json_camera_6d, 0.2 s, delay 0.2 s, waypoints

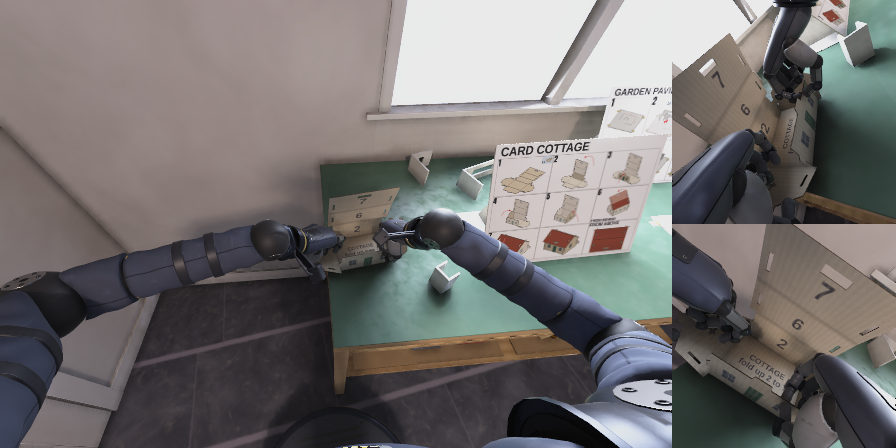R 119 77 668, -12 71 69, -26 -69 67, 0, tips 18 41 104, 20 54 106, 6 45 63, -11 43 56, -22 42 51. L -22 91 666, 7 60 80, -70 60 -39, 27, tips 16 -18 106, 16 -76 107, 6 -44 74, -10 -40 66, -22 -39 59. Base. Head -10 49. Camera 590, 0 -66 -75
{"right": {"position": [0.119, 0.077, 0.668], "rotation": [-0.958, 0.097, -0.269, -0.259, -0.693, 0.673], "gripper": 0.000, "thumb": [0.018, 0.041, 0.104], "index": [0.020, 0.054, 0.106], "middle": [0.006, 0.045, 0.063], "ring": [-0.011, 0.043, 0.056], "little": [-0.022, 0.042, 0.051]}, "left": {"position": [-0.022, 0.091, 0.666], "rotation": [0.713, 0.527, -0.462, -0.697, 0.600, -0.392], "gripper": 0.027, "thumb": [0.016, -0.018, 0.106], "index": [0.016, -0.076, 0.107], "middle": [0.006, -0.044, 0.074], "ring": [-0.010, -0.040, 0.066], "little": [-0.022, -0.039, 0.059]}, "base": [0.000, 0.000, 0.000], "head": [-0.177, 0.850]}

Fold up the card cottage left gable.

{"right": {"position": [0.119, 0.082, 0.671], "rotation": [-0.960, 0.108, -0.259, -0.261, -0.686, 0.679], "gripper": 0.000, "thumb": [0.022, 0.057, 0.095], "index": [0.022, 0.038, 0.095], "middle": [0.006, 0.045, 0.063], "ring": [-0.010, 0.043, 0.057], "little": [-0.021, 0.042, 0.051]}, "left": {"position": [-0.011, 0.083, 0.659], "rotation": [0.694, 0.542, -0.474, -0.716, 0.586, -0.379], "gripper": 0.027, "thumb": [0.016, -0.019, 0.105], "index": [0.016, -0.076, 0.107], "middle": [0.006, -0.043, 0.074], "ring": [-0.010, -0.040, 0.067], "little": [-0.022, -0.039, 0.060]}, "base": [0.000, 0.000, 0.001], "head": [-0.177, 0.850]}
